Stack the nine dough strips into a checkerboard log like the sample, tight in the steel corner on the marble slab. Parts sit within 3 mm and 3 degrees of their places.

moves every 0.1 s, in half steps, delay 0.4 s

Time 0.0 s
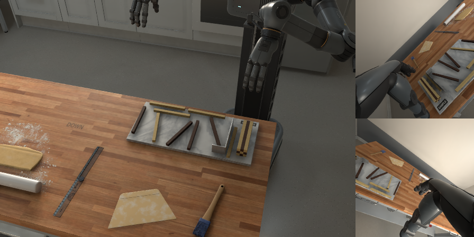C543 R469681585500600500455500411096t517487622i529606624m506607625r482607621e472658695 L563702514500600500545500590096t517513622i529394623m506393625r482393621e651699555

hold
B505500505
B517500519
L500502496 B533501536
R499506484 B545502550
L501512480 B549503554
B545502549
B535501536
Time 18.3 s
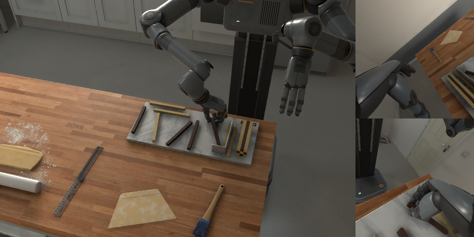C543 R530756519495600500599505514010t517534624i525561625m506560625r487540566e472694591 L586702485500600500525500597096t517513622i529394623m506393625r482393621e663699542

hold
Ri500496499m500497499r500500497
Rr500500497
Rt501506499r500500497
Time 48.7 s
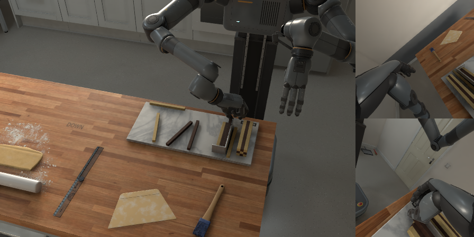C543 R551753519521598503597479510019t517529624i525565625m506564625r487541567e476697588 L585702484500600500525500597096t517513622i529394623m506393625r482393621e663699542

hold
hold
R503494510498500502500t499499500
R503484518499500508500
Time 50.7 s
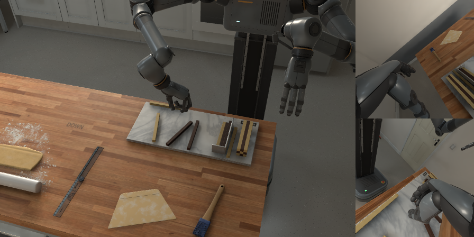C543 R490744525495600500600505496019t516529624i525565625m506564625r487541567e461681609 L585702484500600500525500597096t517513622i529394623m506393625r482393621e663699542

R492500501
R496498500
hold
hold
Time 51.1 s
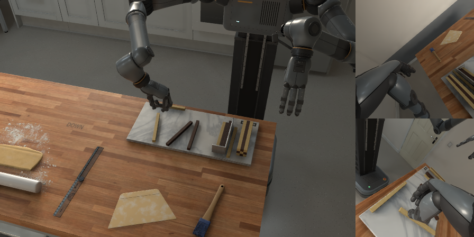C543 R477745526495600500600505493019t516529624i525565625m506564625r487541567e460681610 L585702485500600500525500597096t517513622i529394623m506393625r482393621e663699542

hold
R502510502
R500522502
R500536504
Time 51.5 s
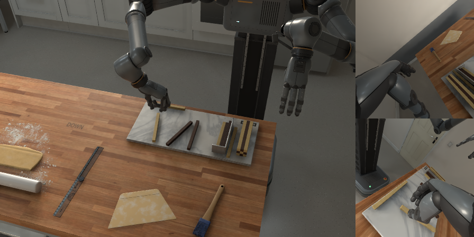C543 R476744526495600500600505493019t516529624i525565625m506564625r487541567e460681610 L585702485500600500525500597096t517513622i529394623m506393625r482393621e663699542

R500542502
R498538502e502506498
R498528502e502504496
R500516500
R502512500
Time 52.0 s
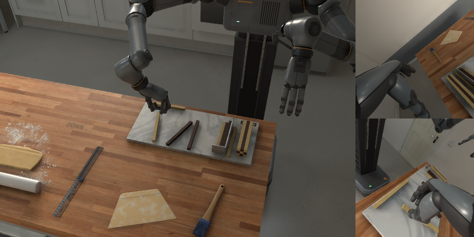C543 R477750526495600500600505493019t516529624i525565625m506564625r487541567e461684609 L585702485500600500525500597096t517513622i529394623m506393625r482393621e663699542

hold
R500502500
Rt501504500i500498500m500497500
Rt501506500i500496500m500495500
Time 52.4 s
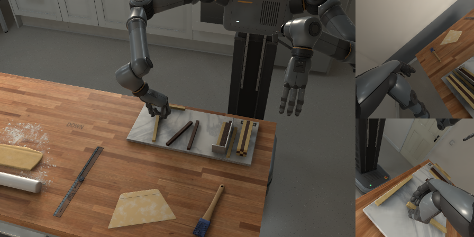C543 R476756526495600500600505493019t516529624i525565625m506564625r487541567e461685609 L585702484500600500525500597096t517513622i529394623m506393625r482393621e663699542

Ri500496500m500495500
Rt500505500i500495500m500494500
Rt499500500i500495500m500499500
Ri500495500
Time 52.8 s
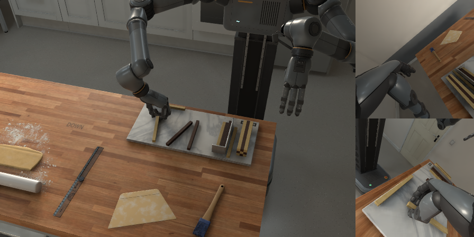C543 R477756526495600500600505493014t517532624i525563625m506562625r487541567e461685609 L585702485500600500525500597096t517513622i529394623m506393625r482393621e663699542

Rt500505499i500499500m500497499
Rt501510497i500498499m500495498r500500498
Rr500500497
Rt501508498i500497499r500500497
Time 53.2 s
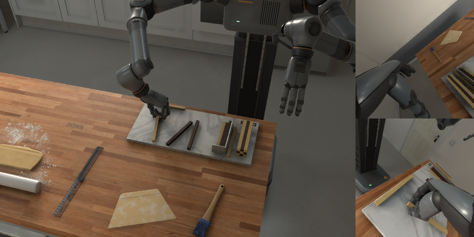C543 R477756526495600500600505493010t516533624i525559625m506559625r487541567e461685609 L585702485500600500525500597096t517513622i529394623m506393625r482393621e663699542

Rr500500497
Rt501506499i500496499r500500497
hold
R498500500r500500497
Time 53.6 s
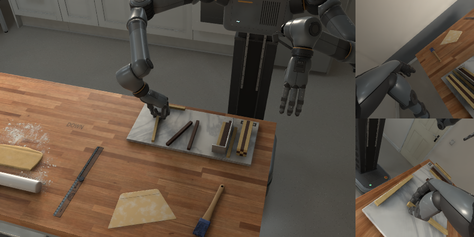C543 R477756526495600500600505493006t517536623i525559625m506558625r487541564e461685609 L585702485500600500525500597096t517513622i529394623m506393625r482393621e663699542

R498490500
R500476500
R504452502494500500500r500501499
R512436503490502501500
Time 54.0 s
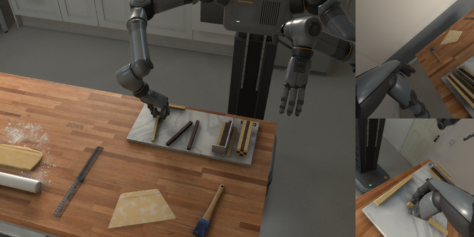C543 R476756526495600500600505493006t517536624i525559625m506558625r487541561e461685609 L585702485500600500525500597096t517513622i529394623m506393625r482393621e663699542

R546442501490504501500
R586460496494506500500
R610478495498508500500e500484498
R616492493498508500500
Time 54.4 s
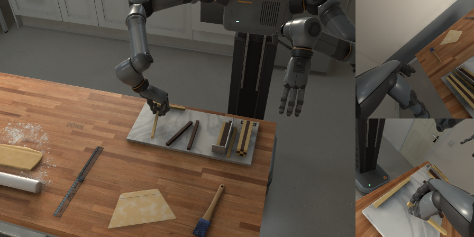C543 R477747526495600497600505492006t517536624i525559625m506558625r487541559e459681612 L585702484500600500525500597096t517513622i529394623m506393625r482393621e663699542

R616496493500508498500
R616496495500510498500
R616494497500510500500
R614496497498508500500e516502461
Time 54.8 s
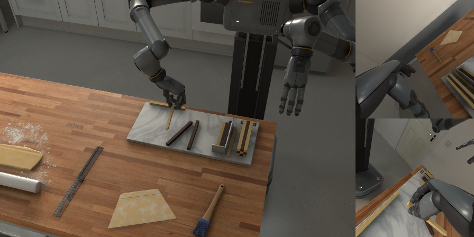C543 R499741525493600494599506487006t517536624i525559625m506558625r487542559e459678613 L585702485500600500525500597096t517513622i529394623m506393625r482393621e663699542

R612498495498508498500
R604502495500508498500
R582508497
R556512498498502500500
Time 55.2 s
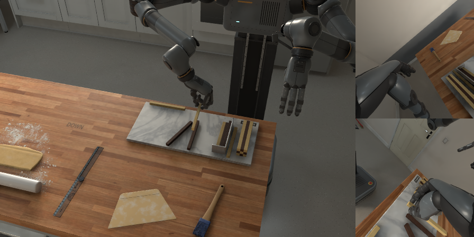C543 R524740524493600495598506480006t517536624i525559625m506558625r487542559e462679606 L585702485500600500525500597096t517513622i529394623m506393625r482393621e663699542

R532512500498502500500
R514510501
R504506500
hold
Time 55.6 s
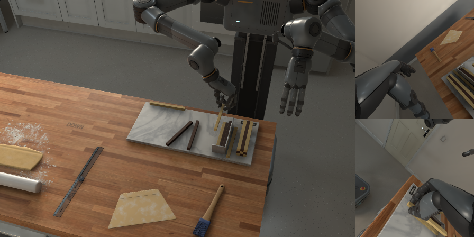C543 R542742523493600495597506476006t517536624i525559625m506558625r487542559e466682597 L585702484500600500525500597096t517513622i529394623m506393625r482393621e663699542

R500500500
hold
hold
R500508498506496498500
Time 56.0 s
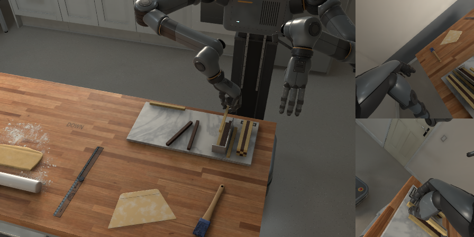C543 R544743523493600494597505476006t517536624i525559625m506558625r487542559e467683596 L585702484500600500525500597096t517513622i529394623m506393625r482393621e663699542

R500518494510494497500
R502528494508494497500
R502534496506496500500
R504530500
R506520500
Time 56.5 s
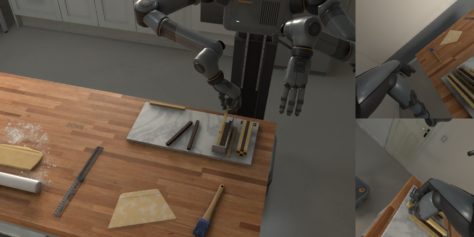C543 R544745523494600498597505478006t517536624i525559625m506558625r487542559e468685595 L585702485500600500525500597096t517513622i529394623m506393625r482393621e663699542

R506514500
R502510500t500505498i500497499m500497499
R500506500t500502500i500499500m500499500
Rt500499500i500501500m500501500
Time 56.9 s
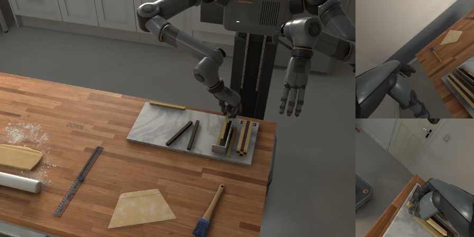C543 R545751522495600501598505480006t517536624i525559625m506558625r487542559e470688593 L585702484500600500525500597096t517513622i529394623m506393625r482393621e663699542

Rt500499500i500501500
Rt500498500i500502500m500502500
Rt500498500i500503500m500503500
Rt500494500i501505500m500506500r500500501
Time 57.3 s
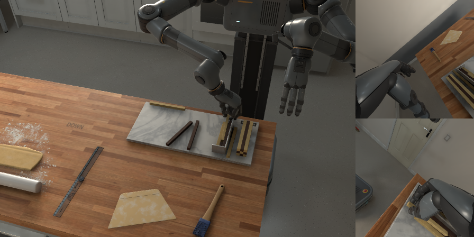C543 R545753522495600501598505480008t517535624i525559625m506559625r487542559e470689593 L585702484500600500525500597096t517513622i529394623m506393625r482393621e663699542

Rt500495500m500504500r500499504
Rt500497500i500502500r500499505
Rr500499505
Rr500500504
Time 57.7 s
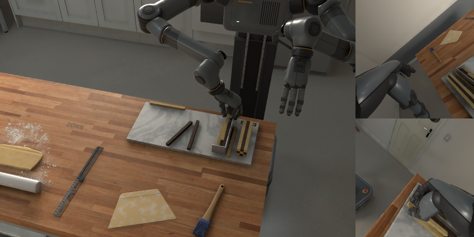C543 R545753522495600501598505480015t517531624i525563625m506562625r487542559e470689593 L585702485500600500525500597096t517513622i529394623m506393625r482393621e663699542

hold
hold
R501500510500494494500
R503500522497486486500
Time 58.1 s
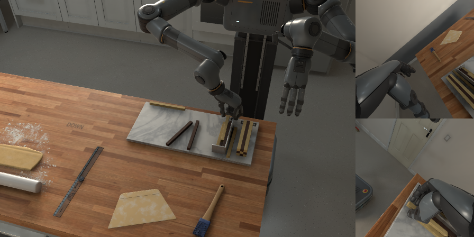C543 R545753522495600501598505480020t517528624i525565625m506564625r487540565e470689593 L585702485500600500525500597096t517513622i529394623m506393625r482393621e663699542

R504502536499476478500
R507502542498468474500e491516521
R514502531500470474500
R519500515503476480500
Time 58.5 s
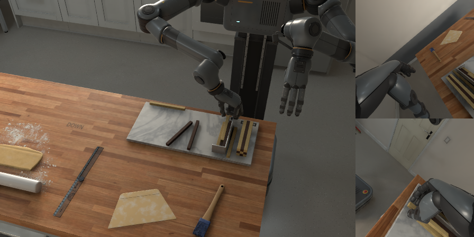C543 R546753524499600499599501485020t517528624i525565625m506564625r487541566e469690595 L585702484500600500525500597096t517513622i529394623m506393625r482393621e663699542

R518500503501484486500
R514500495501490492500
R505500492
R497498484
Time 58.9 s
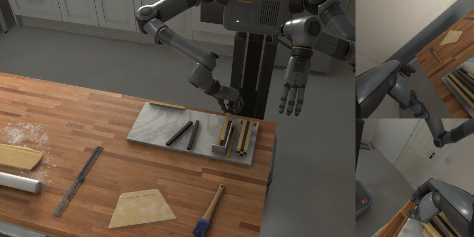C543 R549753531517598501598483506020t517528624i525565625m506564625r487541566e469694597 L585702485500600500525500597096t517513622i529394623m506393625r482393621e663699542

R492500474
R492500464
R489500461
R490500463
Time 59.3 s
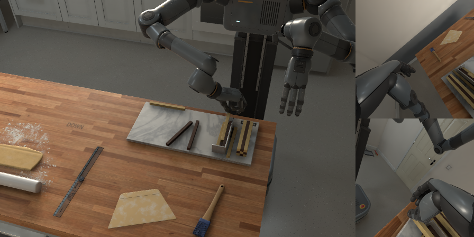C543 R551753529521598502597479511020t517528624i525565625m506564625r487541566e471696595 L585702485500600500525500597096t517513622i529394623m506393625r482393621e663699542

R492500472
R495498482
R501500492
R506500496
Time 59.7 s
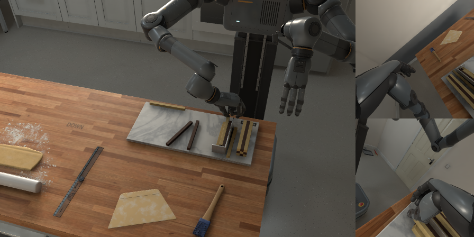C543 R549753521521598503597479511020t517528624i525565625m506564625r487541566e474697590 L585702484500600500525500597096t517513622i529394623m506393625r482393621e663699542

Rt500501499
R502500498
hold
Rt499500500
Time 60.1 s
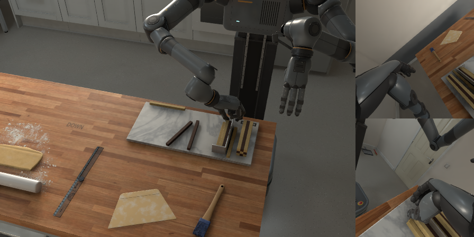C543 R549753518521598503597479511020t517528624i525565625m506564625r487541566e476698589 L585702485500600500525500597096t517513622i529394623m506393625r482393621e663699542

R500498502
R503492510t498499500e492488505
R503482516500502502500t499500500
R500462502498510504500
R497446482498522506500t501497500i500502499m500503499
R493458458500542504500t501492500i501508499m500508499
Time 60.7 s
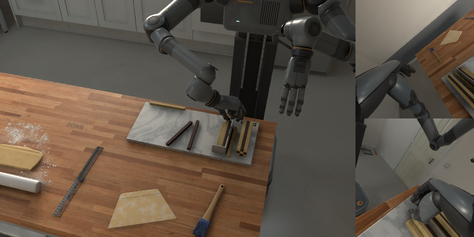C543 R549753518521598502597479510019t517529623i525565625m506564625r487541566e475696589 L585702484500600500525500597096t517513622i529394623m506393625r482393621e663699542

R490480441500558502500t500487500i501513500m500513500
R488496433500564500500t500484500i501516500m500516500e490480507
R486500433500564500500t500487500i501512500m500513500e494476500
R488500433498566500500
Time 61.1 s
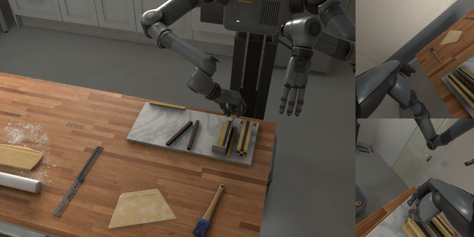C543 R549744517518598499598482498022t517528623i525566624m506566624r487541566e472691590 L585702485500600500525500597096t517513622i529394623m506393625r482393621e663699542

R488500433498566500500
R490500433498564500500
R492500432498564500500t500499500
R492502432498566500500
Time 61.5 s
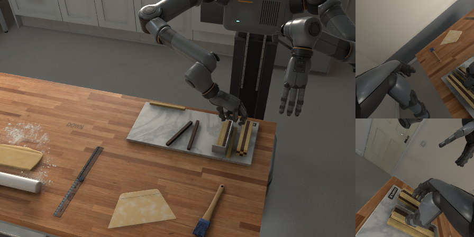C543 R546743502515599493587484453056t517511624i527583624m506584624r487541566e471687590 L585702484500600500525500597096t517513622i529394623m506393625r482393621e663699542

R492502430498566500500
R490502431496566500500
R490500431496566502500
R490500431498564502500
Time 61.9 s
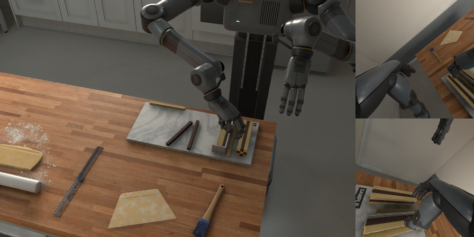C543 R543743487509599487554484418060t517509624i527584624m506585624r487541566e475689586 L585702485500600500525500597096t517513622i529394623m506393625r482393621e663699542

R490498433498562502500e573510451
R490500445498552502500
R493500458498538502500
R494502474498524500500
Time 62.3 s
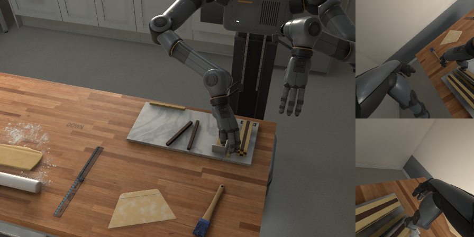C543 R540743472502599483510483402060t517508624i527585624m506585624r487541566e487697578 L585702485500600500525500597096t517513622i529394623m506393625r482393621e663699542

R497500488498514500500
R498500496
R500500498500502502500
hold
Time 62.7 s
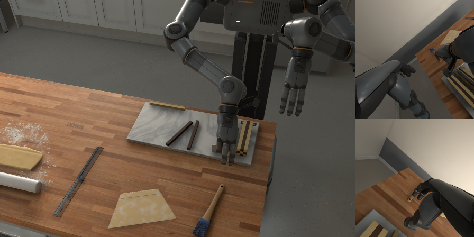C543 R538743461496599484476483404060t517508624i527585624m506585624r487541566e499697571 L585702484500600500525500597096t517513622i529394623m506393625r482393621e663699542

hold
hold
hold
R498514504
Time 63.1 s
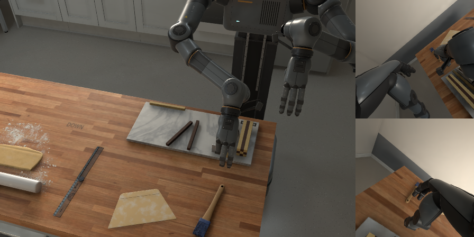C543 R538743460495598483472483406060t517508624i527585624m506585624r487541566e501697570 L585702485500600500525500597096t517513622i529394623m506393625r482393621e663699542

R496528504
R496542504
R498548506
R503542512
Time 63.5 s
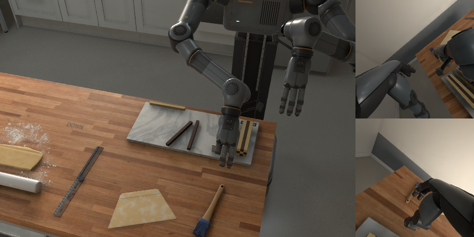C543 R538744460495598483472482406060t517508624i527585624m506585624r487541566e501698570 L585702485500600500525500597096t517513622i529394623m506393625r482393621e663699542

R505528518
R508512528
R508504536e477504514
R510502537e477502514
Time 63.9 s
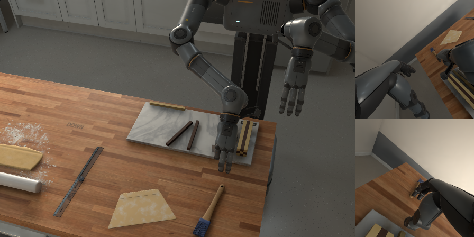C543 R538754462495598484472483406060t517508624i527585624m506585624r487541566e501702572 L585702484500600500525500597096t517513622i529394623m506393625r482393621e663699542

R510502535e479504513
R510502535
R510502535t500498500
R510502535
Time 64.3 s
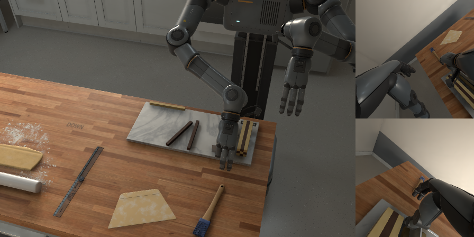C543 R540755469495598483472482406059t517510624i527585624m506585624r487541566e497704575 L585702485500600500525500597096t517513622i529394623m506393625r482393621e663699542

R510502535t500497500
R508502530502500498500
R505502520
R503502510t500497500
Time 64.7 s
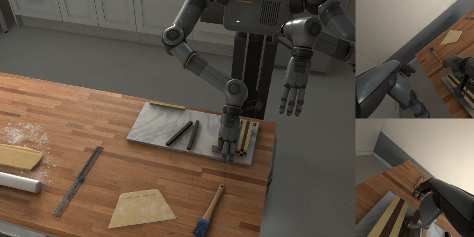C543 R542755476495598483472482406058t517510624i527585624m506585624r487541566e493705578 L585702484500600500525500597096t517513622i529394623m506393625r482393621e663699542

hold
hold
R500492496t499496500
R499478492
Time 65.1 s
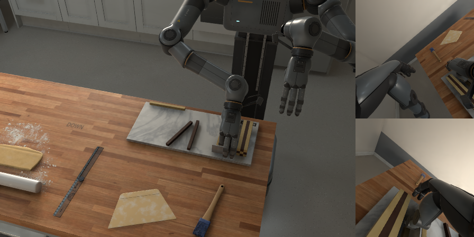C543 R543755481496599484472483406059t517509624i527585624m506585624r487541566e491706580 L585702485500600500525500597096t517513622i529394623m506393625r482393621e663699542

R495452492t500499500e493476492
R484436497t500503500i500496500m500497500e484468495
R450444495t500509500i499491500m500492500e467470510
R417466493500498500500t500512500i499487500m500488500e456478525
R395484491t500511500i499488500m500488500e450480533
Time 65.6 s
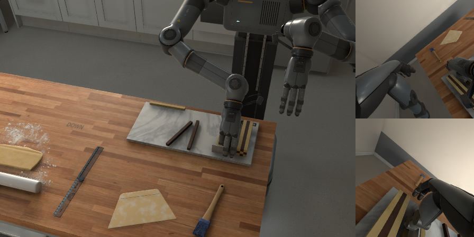C543 R543752480496599484472483406062t516506624i527585624m506585624r487541566e490704579 L585702484500600500525500597096t517513622i529394623m506393625r482393621e663699542

R391494489500498500500t500510500i499489500m500488500
R399500490500496500500t500510500i500496500m500495500
R411502492t500509500i500496500m500495500
R431508494t501501500i500498500m500498500
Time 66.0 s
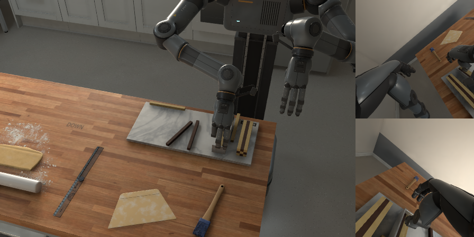C543 R530741478496599483473483405042t516516624i526574624m506575624r487541566e482698583 L586702485500600500525500597096t517513622i529394623m506393625r482393621e663699542

R452514495t501503499i500495500m500495499r500500498
R474512496t500500499i500501500m500499500r500500501
R486510499t500505499i500499500m500499500r500499500
R494506500t500500501i500501500r500500501
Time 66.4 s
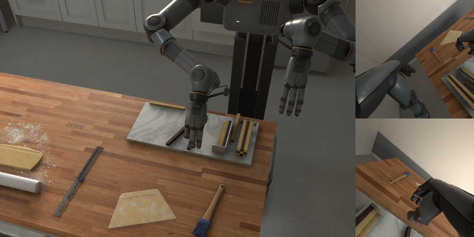C543 R509742476496599483475483405023t517527624i525566624m506566625r487541566e475697590 L585702485500600500525500597096t517513622i529394623m506393625r482393621e663699542

Rt500500501i500499500
Rt500504499i500497499m500498499r500500498
Rt500501500i500501500m500501500r500500501
Rr500500501
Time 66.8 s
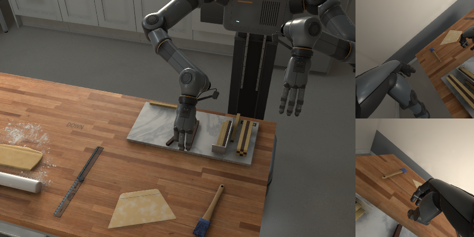C543 R504744476496599483475483405019t517529623i525564624m506564624r487540566e474697591 L585702484500600500525500597096t517513622i529394623m506393625r482393621e663699542

Ri500502501m500501501
Rt500499500
hold
R500502500
R500514500
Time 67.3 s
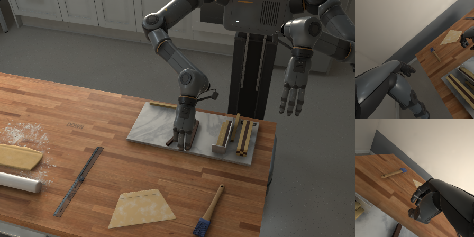C543 R503744476496599483475483405019t517529624i525565625m506565625r487540567e474697591 L585702484500600500525500597096t517513622i529394623m506393625r482393621e663699542

R500530502e502506500
R500542502
R498546502
R503538512
R505522522
R506508524
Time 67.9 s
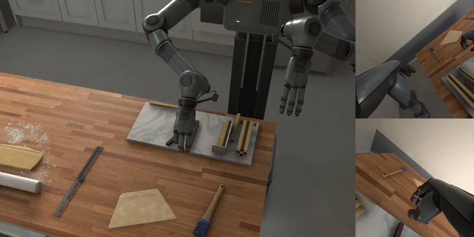C543 R504749476496599483475483405019t517529623i525565625m506564625r487540567e475699591 L585702485500600500525500597096t517513622i529394623m506393625r482393621e663699542

R505502520
R503500512
hold
hold
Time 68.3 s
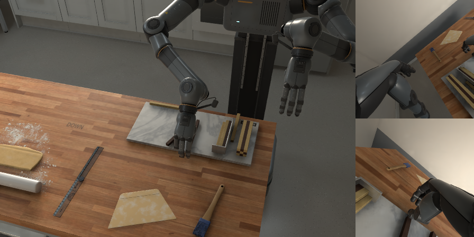C543 R504755479496598483474483405019t517529623i525565625m506564625r487540567e474702593 L585702484500600500525500597096t517513622i529394623m506393625r482393621e663699542

R500490496502498500500
R497478492506498500500
R495460492520496497500
R498452502532490494500
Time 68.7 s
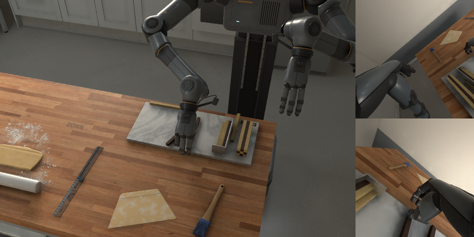C543 R504755481496598483474483405019t517529623i525565625m506564625r487540567e473702594 L585702485500600500525500597096t517513622i529394623m506393625r482393621e663699542

R508458524530470494500
R513476543520450497500
R511488553508442499500
R512494557502440500500e468474538
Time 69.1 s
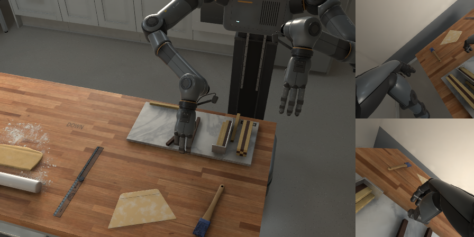C543 R504750480498600493477493403019t517529623i525565625m506564625r487540567e474695590 L585702485500600500525500597096t517513622i529394623m506393625r482393621e663699542

R514500557502438500500
R516500555502438500500
R518502555502438498500
R516502555502438498500
